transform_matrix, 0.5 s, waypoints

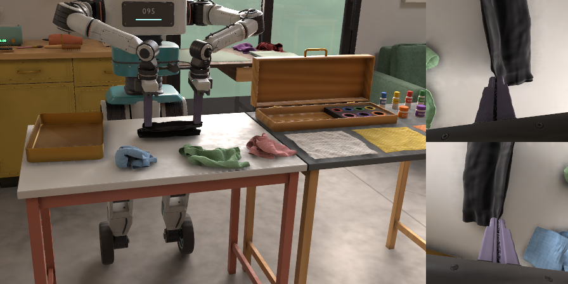R 471 -57 78, -12 0 -99, 99 2 -12, 2. L 469 122 77, -12 0 -99, -99 -1 12, 2. Base. Camera 2111 -300 618, -90 27 -35, 27 96 3
right matrix: -0.022 0.993 -0.117 0.471 1.000 0.022 0.001 -0.057 0.003 -0.117 -0.993 0.078; gripper: 0.002
left matrix: 0.010 -0.992 -0.122 0.469 -1.000 -0.010 -0.002 0.122 0.001 0.122 -0.992 0.077; gripper: 0.002
base: 0.000 0.000 0.000

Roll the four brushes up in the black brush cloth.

right matrix: -0.020 0.989 -0.148 0.473 1.000 0.020 -0.003 -0.057 0.000 -0.148 -0.989 0.035; gripper: 0.005
left matrix: 0.009 -0.988 -0.151 0.470 -1.000 -0.009 -0.002 0.122 0.001 0.151 -0.989 0.035
